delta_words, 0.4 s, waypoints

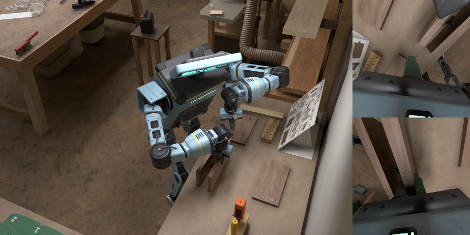R 155 1394 1167, 0 100 2, 90 1 -44, 18. L 234 1316 1328, 12 99 -9, -99 12 7, 0. Base. Camera 2312, -3 68 73, 100 5 0

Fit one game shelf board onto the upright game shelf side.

R left 60 up 88 near 28 tipnear 1 ccw 3 close 18 L left 2 up 23 near 10 tipaway 5 cw 10 tipleft 6 B500500500
